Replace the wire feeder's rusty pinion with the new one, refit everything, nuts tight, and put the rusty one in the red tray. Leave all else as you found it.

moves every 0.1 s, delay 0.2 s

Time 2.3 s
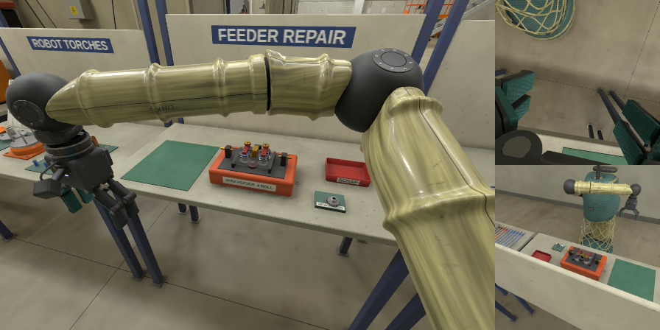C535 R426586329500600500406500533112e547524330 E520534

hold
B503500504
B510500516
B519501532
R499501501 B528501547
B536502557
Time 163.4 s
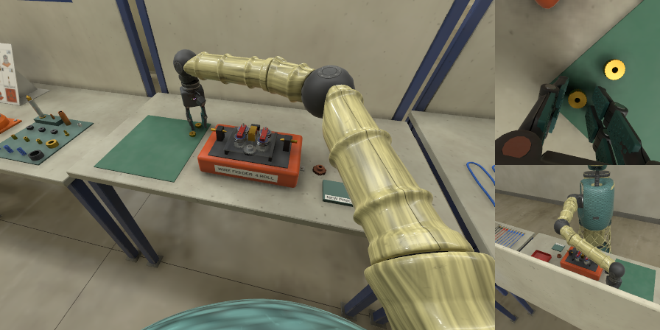C545 R449626440500600500406500467037e547559369 E493544

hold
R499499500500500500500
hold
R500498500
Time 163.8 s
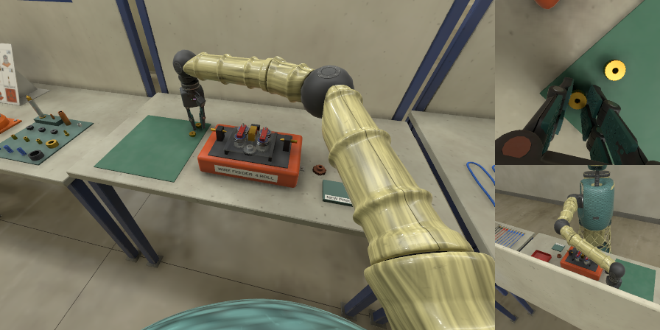C545 R449626440501600500406501467021e546559369 E493544

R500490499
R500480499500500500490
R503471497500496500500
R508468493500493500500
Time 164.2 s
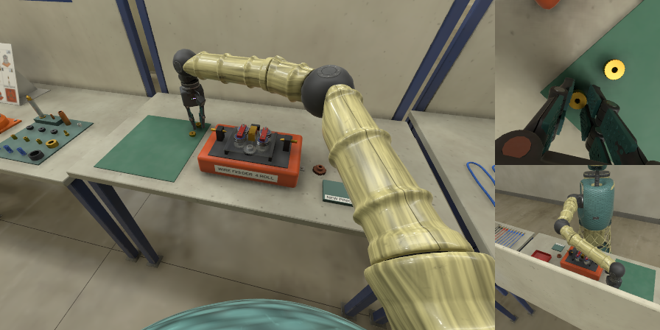C545 R449624440500600500406500467021e546558369 E493544

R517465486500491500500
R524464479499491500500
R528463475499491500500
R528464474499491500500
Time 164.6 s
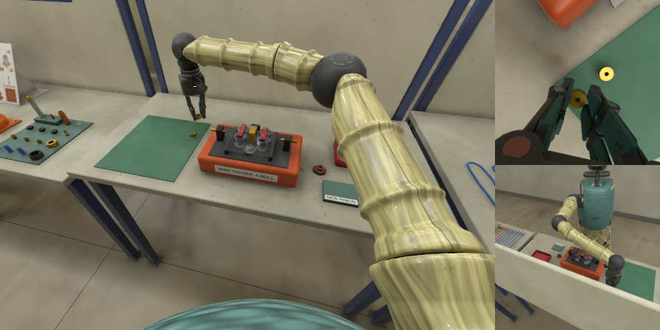C545 R453611436500600501409500459022e552551368 E493544

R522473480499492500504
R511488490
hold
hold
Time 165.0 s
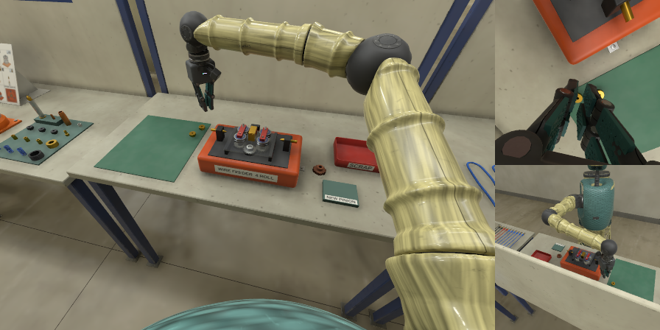C545 R463596427499600501415500447011e568543366 E493544

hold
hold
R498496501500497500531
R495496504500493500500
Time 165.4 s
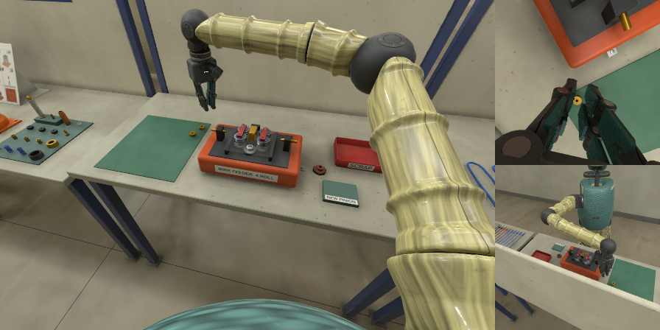C545 R464596426500600500415500447015e569542365 E493544

R490508509500491500500
R484524514500492500500
R481534517500492499500
R481534517500492499500
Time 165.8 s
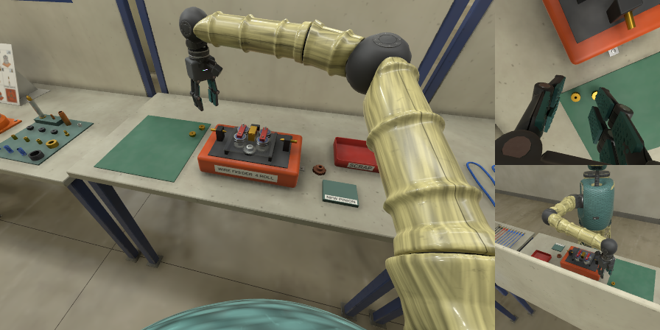C545 R461598429500600500421500439046e563545367 E493544

R485531513500492500500
R490527510501492500500
R495519506501492500500
R497511502501492501500
